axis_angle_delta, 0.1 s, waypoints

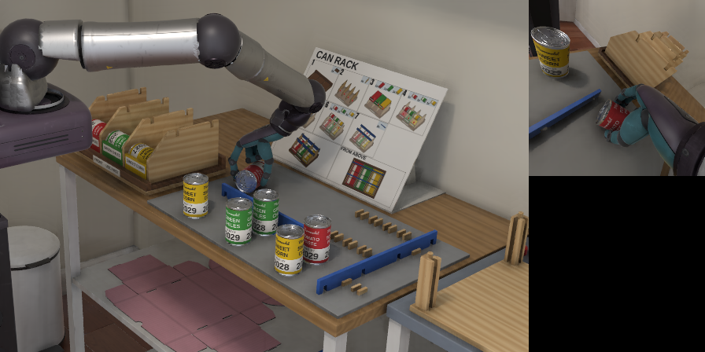R 541 -82 859, -14 -7 -99, -46 89 0, 47, tips 15 14 124, 24 76 125, 6 76 125, -10 42 56, -22 42 51. Base. Camera -618 -1530 1662, 59 71 -39, 78 -63 4

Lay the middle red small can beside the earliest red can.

position: 0.0 0.0 5.0; rotation: 0.21 -0.95 0.21 0.3; gripper: 3.3; thumb: 0.3 3.1 -0.7; index: -0.1 -1.5 -0.3; middle: -0.1 -1.2 -0.4; ring: 0.1 0.0 0.0; little: 0.1 -0.1 0.1
base: 0.0 0.0 0.0
